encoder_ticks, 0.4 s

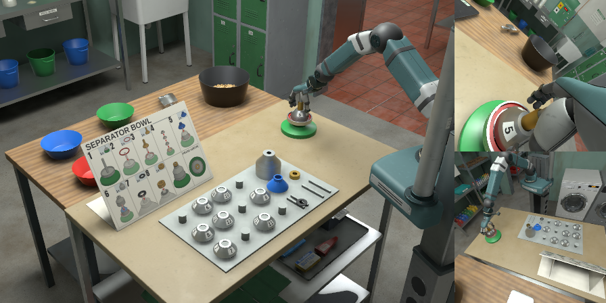R joints -5 52 84 7 -2, 737 72 100, 1 -2 -100, 99 11 1, 77, tips 15 1 124, 24 93 125, 7 93 125. Torso joints 755. Base. Camera -883 1121 1158, 76 -34 -55, -41 -91 0
1993,2643,2998,2126,2026,77,15,1,124,24,93,125,7,93,125,755,0,0,2048

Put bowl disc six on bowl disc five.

1951,2572,3061,2134,2025,77,15,1,125,23,93,125,7,92,125,755,0,0,2048
